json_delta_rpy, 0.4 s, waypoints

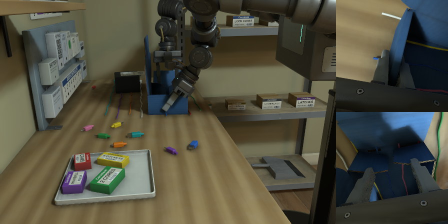R 560 -179 77, -2 18 -98, -99 -15 -1, 61. L 558 25 31, 59 5 -80, 12 -99 3, 11. Base. Camera 489 1053 371, 6 -94 -33, -100 -5 -2

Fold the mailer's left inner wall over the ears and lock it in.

{"right": {"position": {"x": 0.1, "y": -0.2, "z": -8.0}, "rotation": {"roll": -0.1, "pitch": 0.3, "yaw": 0.0}}, "left": {"position": {"x": 2.9, "y": 0.9, "z": -0.1}, "rotation": {"roll": 0.6, "pitch": 0.1, "yaw": -0.1}, "grip": 0.24}, "base": {"forward": 0.1, "left": 0.0, "turn_left": 0.0}}
